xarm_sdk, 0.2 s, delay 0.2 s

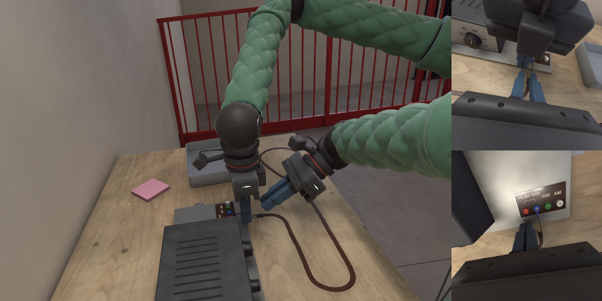R 761 -144 27, 2 3 -100, -12 -99 -3, 2. L 710 -150 46, 81 -10 -58, -12 -99 0, 12. Camera 874 382 456, -14 -88 -44, -97 21 -11
right.set_servo_cartesian([761.2, -143.8, 27.0, -178.1, -0.9, -7.1])
right.set_gripper_position(16)
left.set_servo_cartesian([710.5, -149.8, 45.8, 179.9, -54.9, -7.0])
left.set_gripper_position(93)

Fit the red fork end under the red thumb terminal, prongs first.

right.set_servo_cartesian([761.6, -150.2, 25.9, -177.7, -1.5, -7.1])
right.set_gripper_position(0)
left.set_servo_cartesian([710.9, -149.6, 45.5, 179.9, -54.9, -7.0])
